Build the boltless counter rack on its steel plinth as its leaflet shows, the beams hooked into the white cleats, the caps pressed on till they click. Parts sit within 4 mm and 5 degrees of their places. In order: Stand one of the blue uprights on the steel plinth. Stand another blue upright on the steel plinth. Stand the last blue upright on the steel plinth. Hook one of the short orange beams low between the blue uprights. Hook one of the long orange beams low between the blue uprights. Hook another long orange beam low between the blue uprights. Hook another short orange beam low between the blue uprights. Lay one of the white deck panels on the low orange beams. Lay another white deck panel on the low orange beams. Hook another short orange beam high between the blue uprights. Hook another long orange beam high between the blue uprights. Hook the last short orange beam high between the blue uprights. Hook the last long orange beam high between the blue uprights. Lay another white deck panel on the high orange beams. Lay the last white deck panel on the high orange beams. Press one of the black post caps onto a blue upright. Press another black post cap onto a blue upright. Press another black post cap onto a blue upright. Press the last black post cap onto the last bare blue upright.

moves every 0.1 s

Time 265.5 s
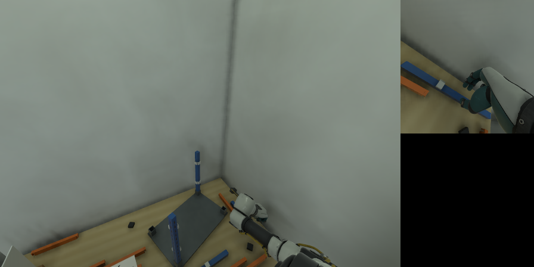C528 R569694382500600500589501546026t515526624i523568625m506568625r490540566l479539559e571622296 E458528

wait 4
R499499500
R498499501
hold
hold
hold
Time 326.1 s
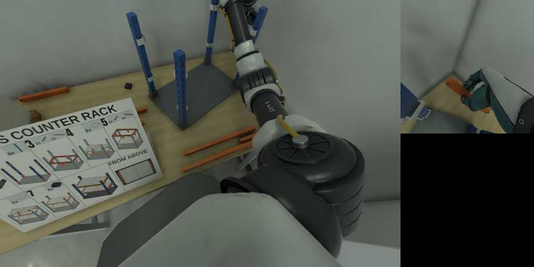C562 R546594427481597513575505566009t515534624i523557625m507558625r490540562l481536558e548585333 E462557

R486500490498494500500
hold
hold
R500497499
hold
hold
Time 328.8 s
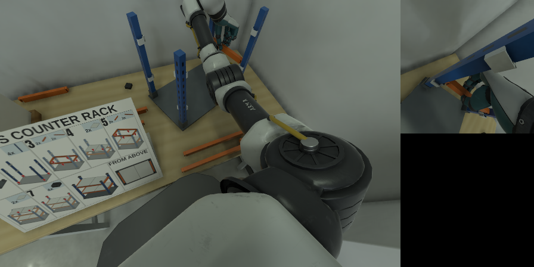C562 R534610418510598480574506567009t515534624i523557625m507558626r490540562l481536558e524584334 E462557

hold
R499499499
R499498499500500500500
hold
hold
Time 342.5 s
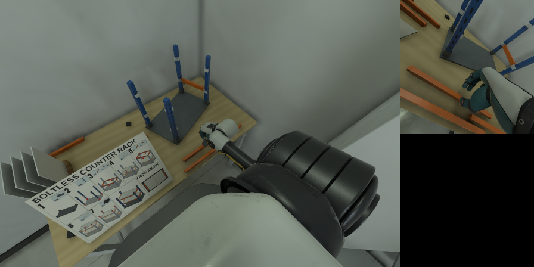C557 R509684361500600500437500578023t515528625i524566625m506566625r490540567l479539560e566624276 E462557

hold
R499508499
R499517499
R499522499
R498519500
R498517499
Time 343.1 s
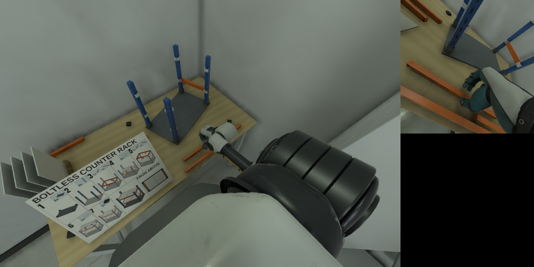C557 R509691361500600500437500578023t515528625i524566625m506566625r490540567l479539560e562626275 E462557

R499514499
R500511500
R499509500
R499506500
R499503499
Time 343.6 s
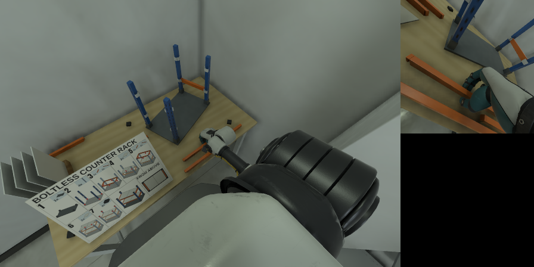C557 R509697361500600500437500578023t515528625i524566625m506566625r490540567l479539560e559627275 E462557

hold
hold
R500499500
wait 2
R499499500t500506500i500496500m500496500
hold
Rt500506500i500496500m500496500
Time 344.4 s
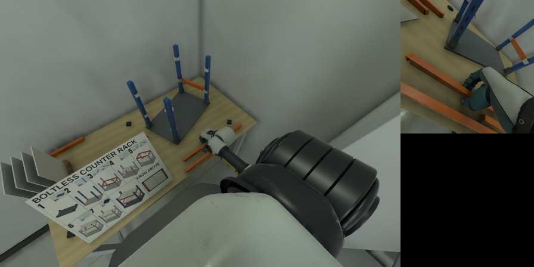C557 R509698361500600500437500578016t515532625i524563625m506563625r490540567l479539560e559627275 E462557

Rt500505500i500496500m500496500
Rt500501499i500496500m500496500
Ri500496500m500498500
Rt500506498i500499499r500500499l500500499
Rt501515496i499496498m500496498r500500497l501500498
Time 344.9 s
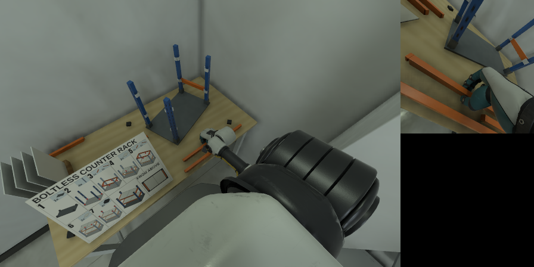C557 R509698361500600500437500578012t515533624i524559625m506560625r490540566l478539560e559627275 E462557

Rt502522493i499493497m500493496l501500497
Ri498491497m500491496r500500497
Rr500500497l501500497
Rm499491496r500500497
Rr500500497l501501498
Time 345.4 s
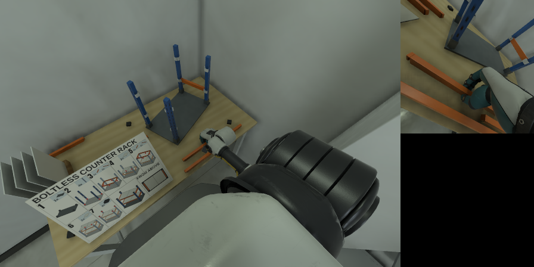C557 R509698361500600500437500578009t515536624i523560625m507560625r490540562l479539556e559627275 E462557

Rr500500497l500500498
hold
Rr500501498l501499500
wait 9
R499491500
R499483500
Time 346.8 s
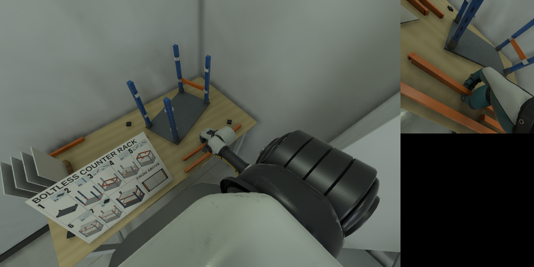C557 R509697361500600500437500578009t515537624i523560625m506560625r491541559l480539554e560627275 E462557

R499474500
R499471499
R499472499
R499477499
R499486500
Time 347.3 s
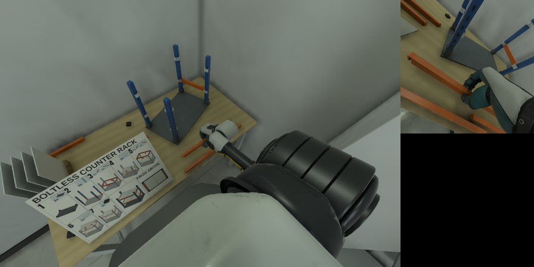C557 R509686361500600500437500578009t515537624i523560625m506560625r491541559l480539554e565624275 E462557

R499492500
hold
hold
R499498500
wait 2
R495493509501498498500
R492486519503495497500
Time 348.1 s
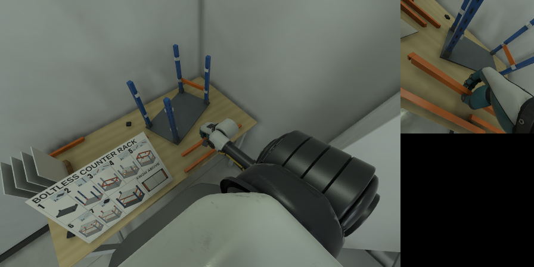C557 R509684362500600500437500578009t515537624i523560625m506560625r491541559l480539554e565624276 E462557

R487478531505492496500
R487474536505490495500
R485468540506489495500
R486464540506488495500
R486462539507488495500
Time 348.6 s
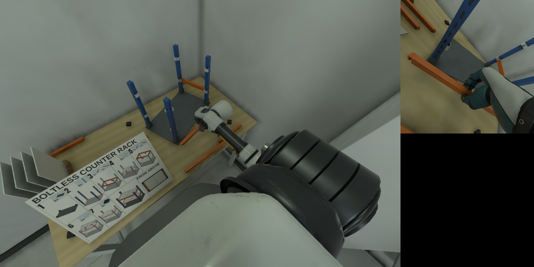C557 R503671379507599510425499566009t515537624i523560625m506560625r491541559l480539554e558623291 E462557

R487461537507488495500
R489462533506489495500
R491464529505491496500
R494471521504493497500
R496478515504495498500
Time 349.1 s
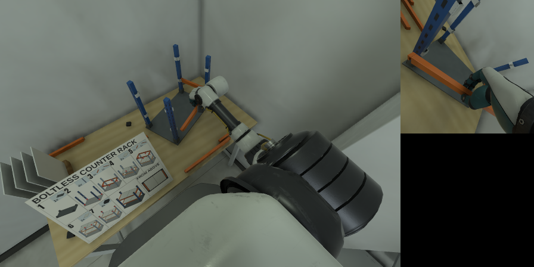C557 R499655395512597520415499553009t515537624i523561625m506560625r491541559l480539554e552619305 E462557

R497486507
R498492502501499499500
R499497499
hold
hold
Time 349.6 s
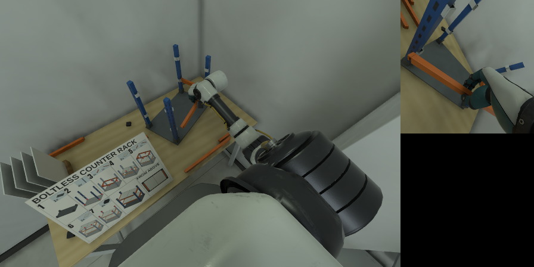C557 R498652398513597522414500550009t515537624i523560625m506560625r491541559l480539554e550618307 E462557

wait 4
R500497498
hold
hold
hold
R494498502500499501500
R487499506
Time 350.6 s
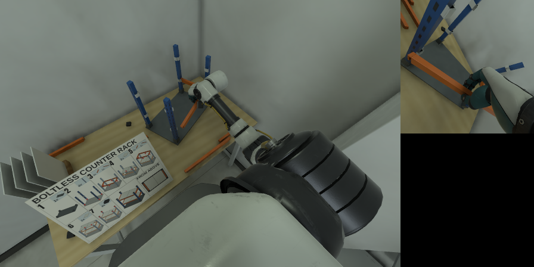C557 R498652398512597522413499550009t515537624i523560625m506560625r491541559l480539554e550618307 E462557

R481499510
R479500511
R483503509498500502500
R489508507495500504500
R496514504491500506500
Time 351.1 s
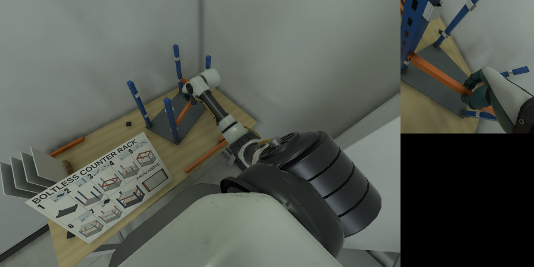C557 R490654402509598519413499550009t515537624i523561625m506560625r491541559l480539554e540618311 E462557

R500516502489500507500
R502515501490500506500
R501511501492500505500
R500509499495500503500
R500507499498500502500
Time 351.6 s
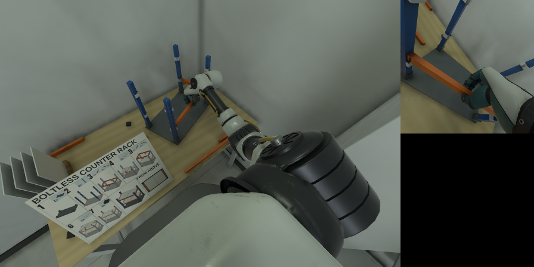C557 R489662403501600504413498550009t515537624i523561625m506560625r491541559l480539554e538614316 E462557

R500505497499500501500
R499503497499500501500
R499502497498500501500
R500502498498500501500
R500502499498500501500
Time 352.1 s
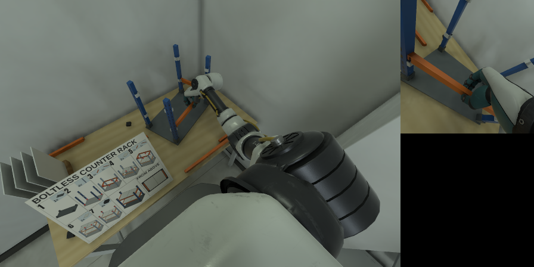C557 R489665402499600501413498550009t515537624i523561625m506560625r491541559l480539554e538614316 E462557

R501501500
hold
hold
hold
hold
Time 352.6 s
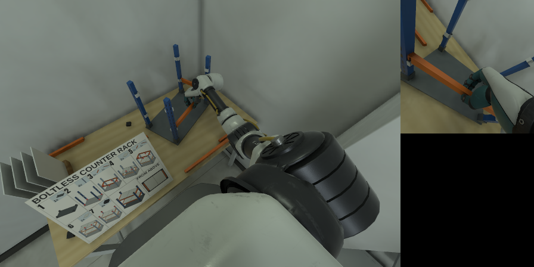C557 R489665403498600500413498550009t515537624i523561625m506560625r491541559l480539554e538613317 E462557

R500498499
hold
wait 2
R500499499
R500502499
R500505499
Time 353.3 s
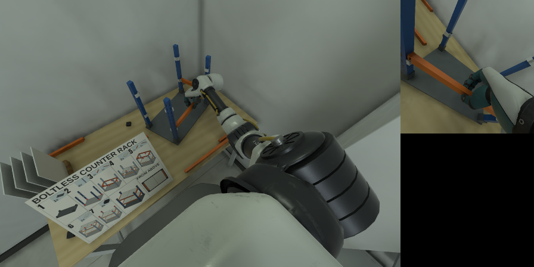C557 R490667403498600500413498550009t515537624i523561625m506560625r491541559l480539554e537613317 E462557

R499506499
R499506499500500500500
R499505499
R500504498
hold
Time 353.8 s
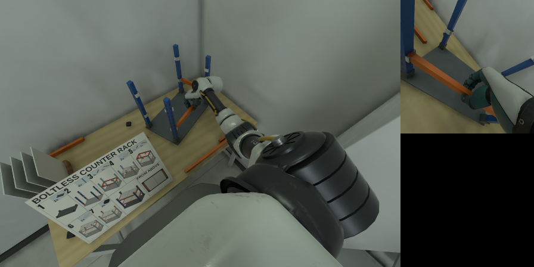C557 R489670403498600500413498550009t515537624i523560625m506560625r491541559l480539554e536613317 E462557

hold
hold
R500500499
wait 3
Rt501509497i499495498m500495498l500499500
Rt500499500i500499500m500499500l500500501
Rt500498500i500502500m500502500l500501500
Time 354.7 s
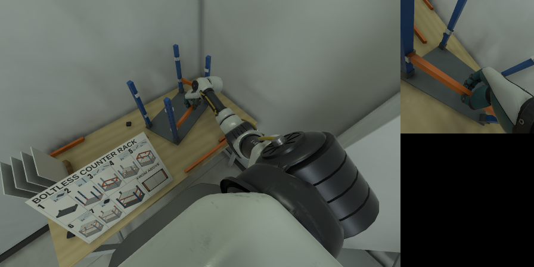C557 R489670404498600500413498550011t515535624i523561625m506561625r491541559l479538554e536613318 E462557

Rt500496500i500505500m500505500l500501500
Rt500491500i500509500m500509500r500500502l500500501
Rt500491500r500500503l500500503
R500498498t500494500i500503500m500503500r500500504l500500503
Rr499500504l500500503
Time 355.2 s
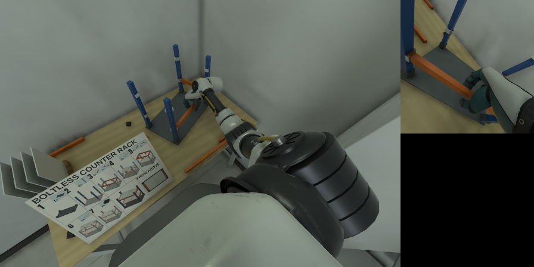C557 R489670403498600500413498550028t515526624i523569625m506569625r491541562l479539557e536613317 E462557

R500492498
R500480499l500500502
R500473499r500500502
R500473499
R500480498i501500500
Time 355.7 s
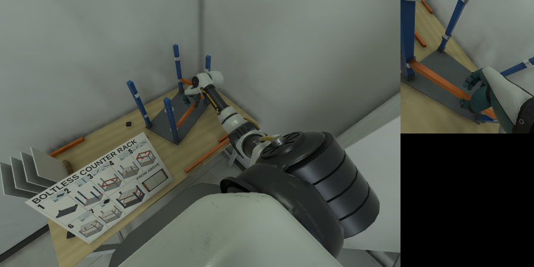C557 R489662403498600500413498550028t515525624i523569625m506568625r490541565l478539559e538613317 E462557

R500487499
hold
R499496499
hold
hold
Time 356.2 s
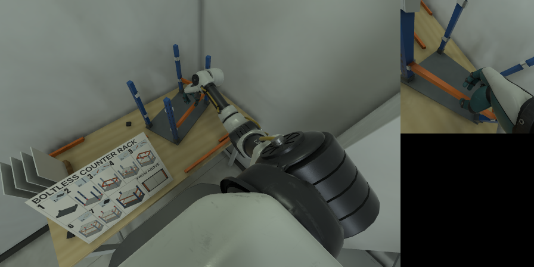C557 R489660403498600500413498550028t515525624i524569625m506568625r490541565l478539559e539613318 E462557

R500498499
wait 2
R512496498500504502500t500503500i499499500m500499500
R525495496500508503500t501513497i499494499m500494498r500500499l501501499
R537503487503510499500t500505499i500498500m500498499r500499500l501500500
R538514477505510493500t501513496i499493498m500493498r500500498l500501498
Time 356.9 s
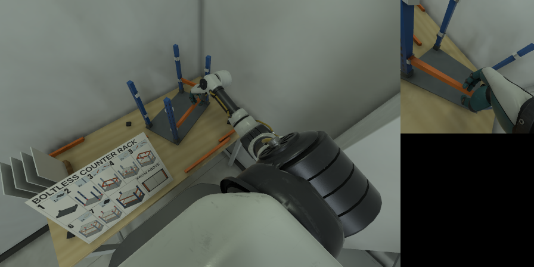C557 R499661401498600502419497558017t516533623i523565625m506565624r490540565l479539559e548613314 E462557

R536520468507510487500t500499501i500500501m500500501r500500501l500500501
R532518464509510485500t500506498i500496499m500497499r500500498l500500498
R526516457510510488500t499490503i501503501m500504502r500500502l500500501
R520515451509508492500m500503501l500500501
R512518446504507498500
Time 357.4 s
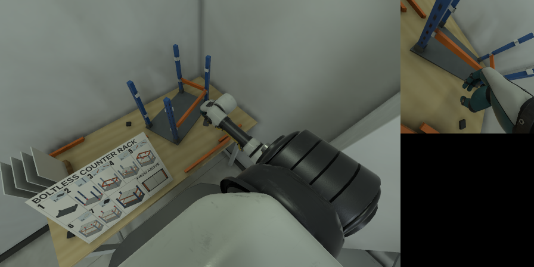C557 R513668385516598514428502569019t515531624i524564625m506565625r490540566l478539559e563621293 E462557

R504522444499505503500
R498524444495504507500t500499500
R496524445493504508500
R496521447492504509500
R497518452493505508500
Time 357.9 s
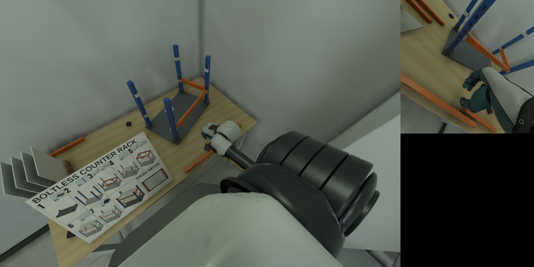C557 R512680356506600506434500575023t515528624i524565625m506566625r490540566l478539560e570623272 E462557

R498512461494504507500
R499508471495503505500
R499503484
R499502493498501501500
hold
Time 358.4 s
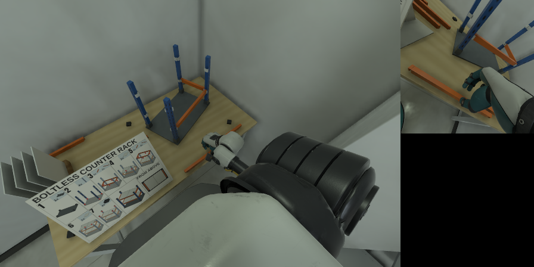C557 R512684346500600500437500578023t515528624i524565625m506566625r490540566l478539560e572622262 E462557

hold
hold
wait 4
R498499501
hold
hold
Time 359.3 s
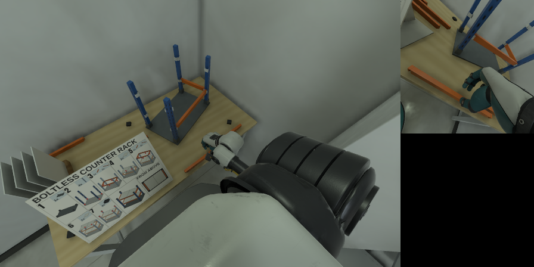C557 R512684346500600500437500578023t515528624i524565625m506566625r490540566l478539560e572622263 E462557

hold
R499509501
R499517501
R499522500
R499520500
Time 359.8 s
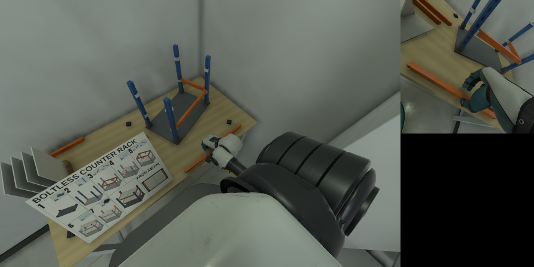C557 R512690346500600500437500578023t515528624i524565625m506566625r490540566l478539560e569623262 E462557

R499517500
R499514500
R499512499
R499510500
R499506500
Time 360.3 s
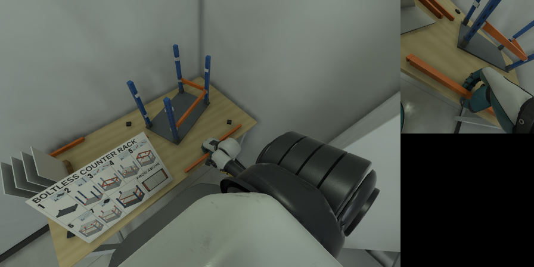C557 R512697346500600500437500578023t515528624i524565625m506566625r490540566l478539560e565625262 E462557

R499503500
hold
hold
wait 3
Rt500505500i500496500m500496500
hold
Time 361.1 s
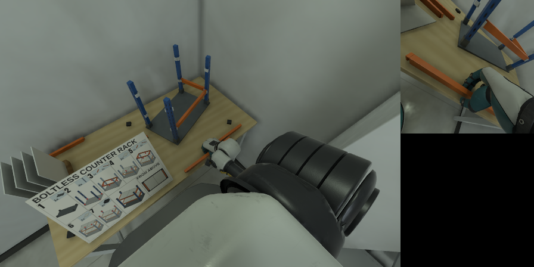C557 R512698346500600500437500578019t515530624i524564625m506564625r490540566l478539560e565625262 E462557

Rt500505500i500496500m500496500
Rt500505500i500496500m500495500
Rt500504500i500496500
Rt500505500i500499500m500498500
R499499500t501507498i499497499m500498499r500500499l501500499
Rt502514495i498494498m500494497r500500497l501500497
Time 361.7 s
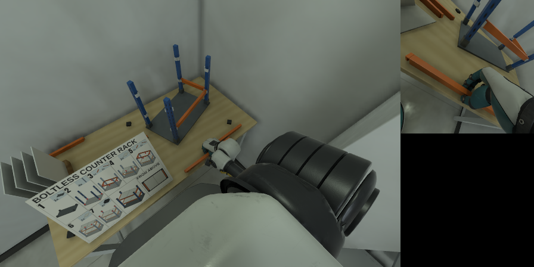C557 R512698346500600500437500578011t515534625i524560626m506560626r490540566l479539560e565625262 E462557

Rt502520492i498491497m500491496
Rm499491496r500500497
Rt502519493i499489497m499490496r500500497l501500498
Ri499489496m499489495l501500498
Rr500500497l500500498
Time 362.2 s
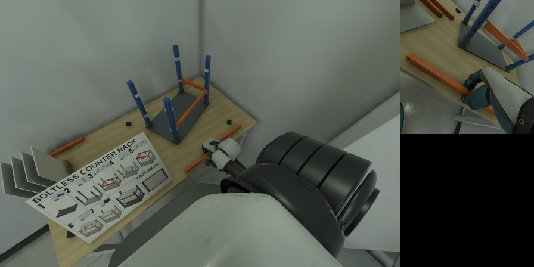C557 R512698346500600500437500578009t515536624i524559626m506560625r490540561l479539556e565625262 E462557

Rr500500497l500500498
hold
Rm499490496r500501498l501499500
hold
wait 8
R499491500
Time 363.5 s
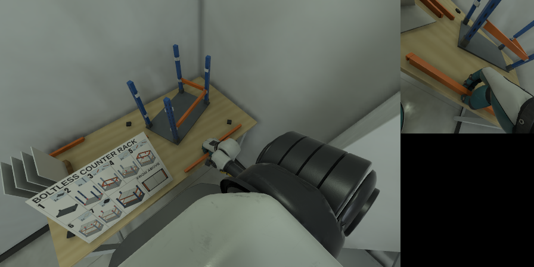C557 R512698346500600500437500578009t515536624i524559625m506559625r490541558l479538554e565625262 E462557

R499483500
R499475500
R499471500
R499473500
R499478500
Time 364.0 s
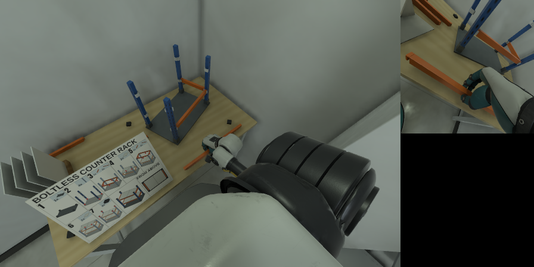C557 R512687346500600500437500578009t515536624i524559625m506559625r490541558l479538554e570623262 E462557

R499486500
R499492500
hold
R499498500
hold
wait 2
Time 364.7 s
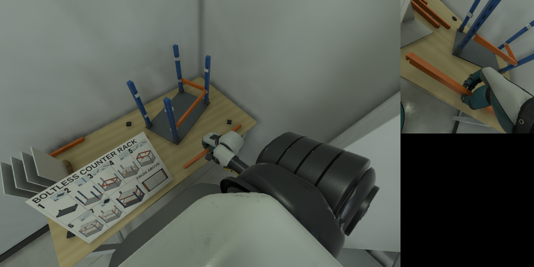C557 R512684346500600500437500578009t515536624i524559625m506559625r490541558l479538554e572622263 E462557

R493488504502501502500
R488477509505502504500
R481464514507503507500
R479457516508503509500
R477450516508504510500
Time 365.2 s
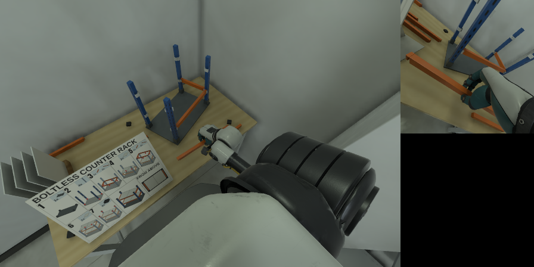C557 R505670352491599509441487580009t515536624i524559625m506559625r490541558l479538554e572622264 E462557

R477447515508504511500
R478446512508504511500
R479444511509503512500
R480444509509503512500
R480444508508503512500
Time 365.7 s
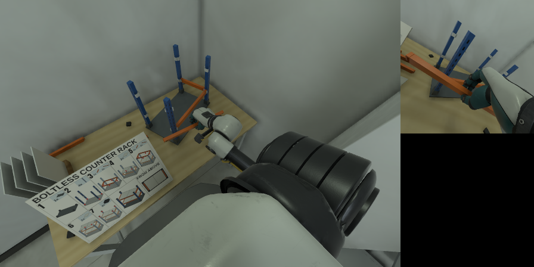C557 R495644358473593524450465580009t515536624i524559625m506559625r490541558l479538554e572622268 E462557

R480444508508503513500
R481444509508502514500
R481446511508502514500
R480446514507501515500
R480448518507501515500
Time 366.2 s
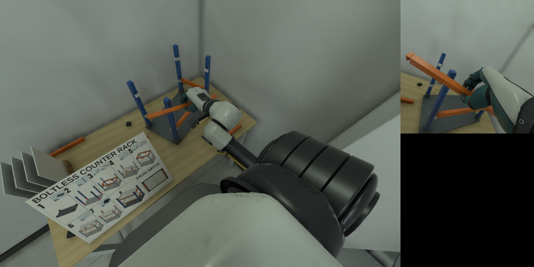C557 R485618364453581536463446576009t515536624i524559625m506559625r490541558l479538554e569623275 E462557

R479448521507501515500
R480450524507501514500
R481452526506500514500
R483455525506499513500
R486458522505500511500
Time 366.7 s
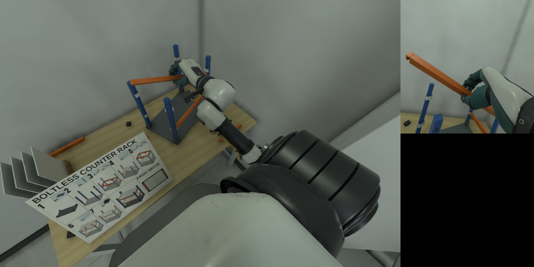C557 R476595376437564543478431569009t515536624i524559625m506559625r490541558l479538554e562623289 E462557

R489466516504500509500
R492474511503500506500
R495485505502500504500
R498492501
hold
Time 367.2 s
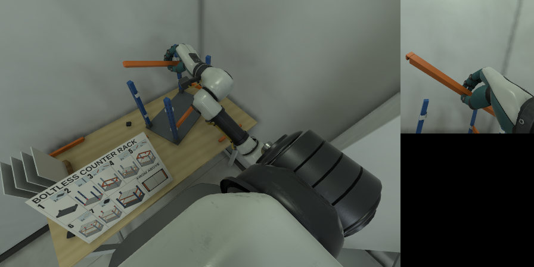C557 R474586380432557545483428567009t515535624i524559625m506559625r490541558l479538554e557622296 E462557

R499498499
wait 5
R499498498
hold
R499498498
hold
hold
B500498503
B500493513
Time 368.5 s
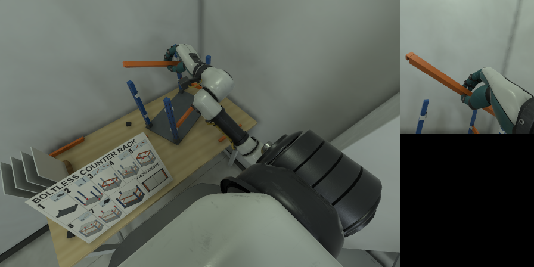C557 R474586380432557545483428567009t515535624i524559625m506559625r490541558l479538554e557622296 E462557

B500485528
B500477543
B501470556
B502465566
B502461573
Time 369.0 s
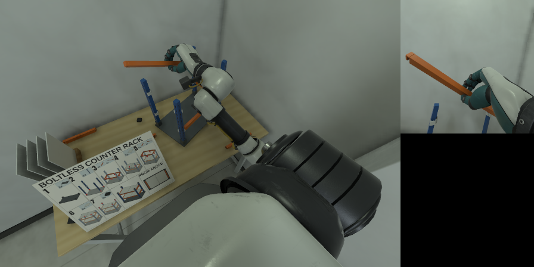C557 R474586381432557545483427567009t515535624i524559625m506559625r490541558l479538554e558622300 E462557

B502459576
B503459578
B503461573
B502464567
B501468560
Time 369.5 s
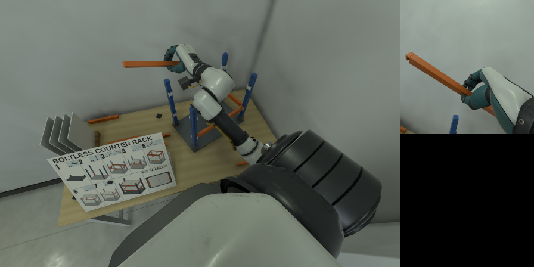C557 R474586380432557545483427567009t515535624i524559625m506559625r490541558l479538554e556622295 E462557

B501476547
B500482533
B500491518
hold
hold
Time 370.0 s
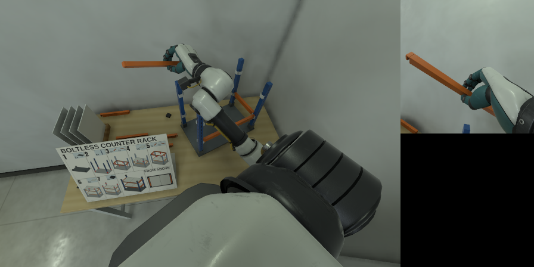C557 R473586379432557545483428567009t515535624i524559625m506559625r490541558l479538554e555623294 E462557

hold
hold
hold
hold
hold
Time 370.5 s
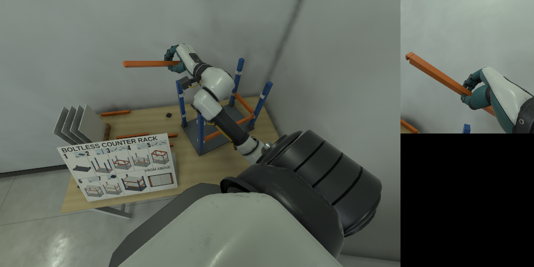C557 R474586380432557545483428567009t515535624i524559625m506559625r490541558l479538554e557622296 E462557

hold
R498499498500500499500
R501504499499499496500
R503511500499498491500
R507518500498496486500
